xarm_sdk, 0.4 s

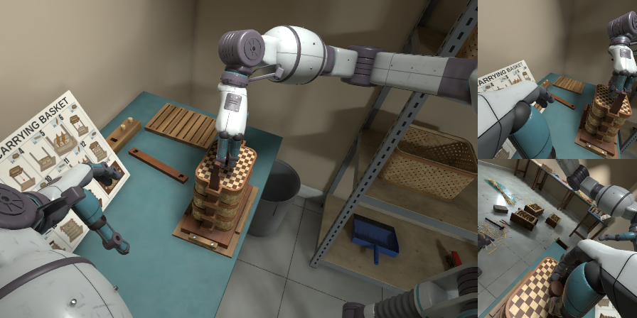R 600 -129 231, 1 1 -100, -13 99 0, 28, tips 20 34 153, 34 83 155, 9 81 154. L 742 133 256, -47 -35 -81, -61 80 0, 119, tips 21 26 145, 30 -142 146, 5 -143 148. Base. Camera 487 456 795, 10 -71 -69, -95 -28 15
right.set_servo_cartesian([600.4, -128.9, 231.0, 179.8, 0.5, -172.5])
right.set_gripper_position(200)
right.move_thumb(20.5, 33.6, 153.0)
right.move_index(34.5, 82.9, 154.9)
right.move_middle(9.2, 81.2, 153.9)
left.set_servo_cartesian([741.9, 133.2, 255.9, 179.9, -35.8, -142.6])
left.set_gripper_position(850)
left.move_thumb(21.4, 25.9, 144.9)
left.move_index(29.9, -141.7, 146.3)
left.move_middle(5.5, -142.6, 147.5)
base.move(0.0, 0.0, 0.0)

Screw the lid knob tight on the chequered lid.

right.set_servo_cartesian([601.2, -126.9, 230.5, 180.1, -0.2, -133.5])
right.set_gripper_position(199)
right.move_thumb(20.2, 33.5, 153.3)
right.move_index(33.5, 81.8, 154.9)
right.move_middle(9.2, 81.0, 153.5)
left.set_servo_cartesian([742.2, 133.7, 255.5, 179.9, -35.9, -142.6])
left.move_thumb(22.0, 25.6, 145.0)
left.move_index(29.9, -141.9, 146.0)
left.move_middle(6.0, -141.8, 147.7)
base.move(-0.1, 0.0, 0.0)
